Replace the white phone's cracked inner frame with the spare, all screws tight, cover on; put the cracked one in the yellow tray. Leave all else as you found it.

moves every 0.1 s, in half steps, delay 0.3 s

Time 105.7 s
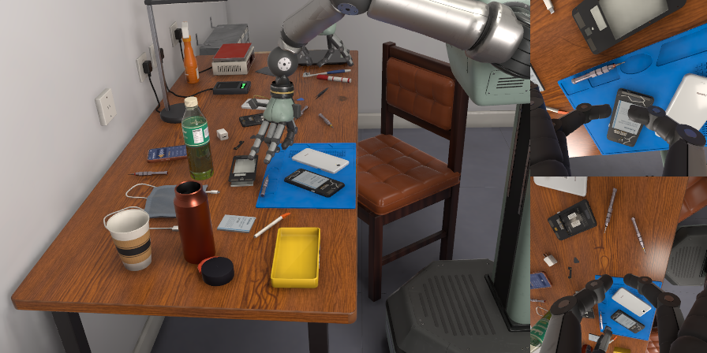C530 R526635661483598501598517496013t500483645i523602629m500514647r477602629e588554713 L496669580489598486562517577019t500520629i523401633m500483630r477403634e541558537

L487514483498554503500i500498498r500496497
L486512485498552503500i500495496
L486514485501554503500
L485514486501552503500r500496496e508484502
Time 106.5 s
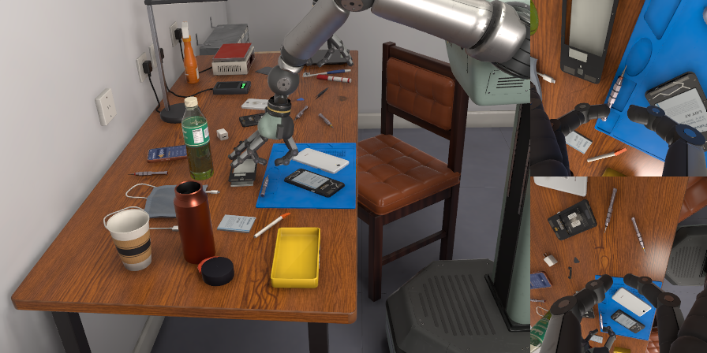C530 R526635661483598501598517496013t500483645i523602629m500514647r477602629e588554713 L489676575478598499597522507019t500519629i523399631m500482630r477401632e543553534

Li500497498
Lr500498498
L503498499501492498500i500498498
L500496500503458490500
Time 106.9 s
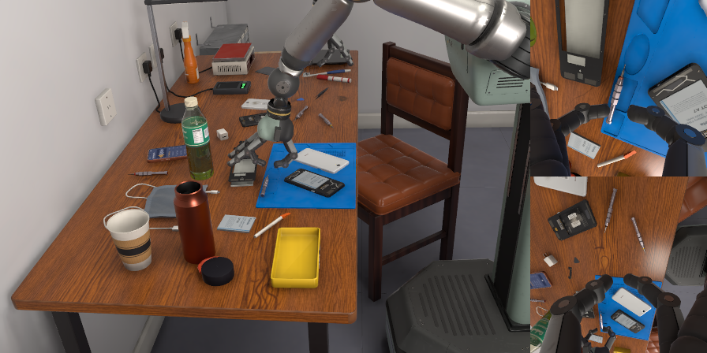C530 R526635661483598501598517496013t500483645i523602629m500514647r477602629e588554713 L489676575478598499597522505019t500519629i523399631m500482630r477399631e543552535

L497496501505420484500e481544500
L497496501507402483500e475560487
L498496496511400486500e475564476
L498494496511398490500e477566472
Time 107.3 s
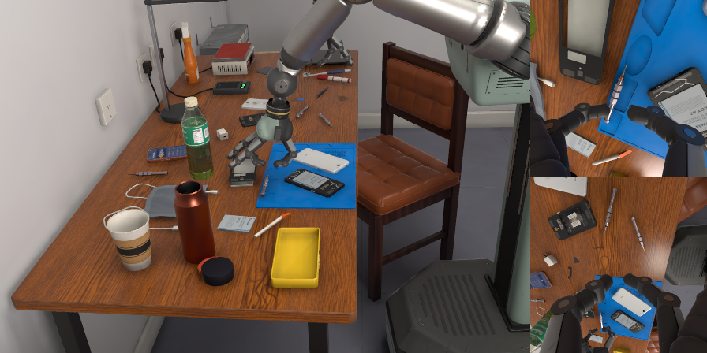C530 R527635661483598501598517496013t500483645i523602629m500514647r477602629e588554713 L489675575483599496595517527019t500519629i523397629m500482630r477399631e542557535

L499494497509398493500
L501496498507400497500
L500496500507400500500
L501496498506398501500
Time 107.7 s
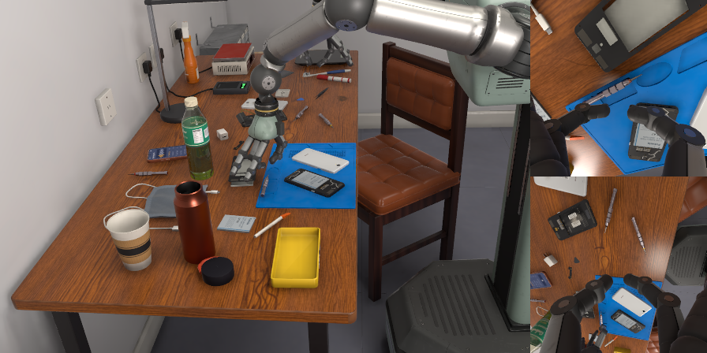C530 R526635661483598501598517496013t500483645i523602629m500514647r477602629e588554713 L488675575497600496551505586019t500519629i523397629m500482630r477399631e537569529

L499498497504400500500
L500498500503400499500
L500498500502398501500
L500498500501398503500e498512499
